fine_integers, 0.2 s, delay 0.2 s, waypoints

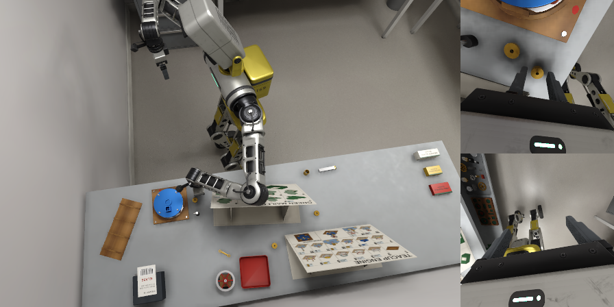R 290 -200 330, 0 0 -100, -1 -100 0, 110. L 338 308 25, -1 -1 -100, -19 -98 1, 40. Base. Camera 346 657 1329, -16 -33 -93, -92 40 2
29020,-20028,32997,31415,-80,-9,11000,33768,30759,2457,31206,-3050,-80,3971,0,0,0

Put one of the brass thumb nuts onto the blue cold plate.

29007,-20033,33000,31396,-282,8,11000,33750,30758,1515,31317,-3063,14,3971,-1,3,4
